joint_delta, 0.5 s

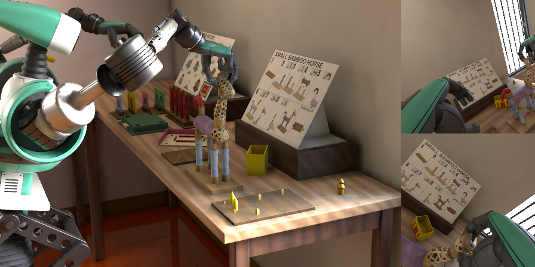R joints 148 44 -107 107 81 -71 64, 574 -122 315, 20 0 -98, 98 1 20, 27, tips 15 25 124, 24 68 125, 6 67 125, -10 43 56, -22 41 51. L joints 78 114 -34 124 135 -45 4, 432 286 363, 30 -47 -83, -87 22 -44, 39, tips 15 -20 124, 24 -74 125, 6 -74 125, -10 -41 66, -21 -39 60. Torso joints 164. Base. Camera -84 -1596 635, 36 89 -28, 93 -38 -3

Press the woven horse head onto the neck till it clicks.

R493503496509490505509485t501520495i499490498m500491497r500500500l501499501 L499499501500499500501499t500500500i500500500m500501500r500500500l500500500 B500500500
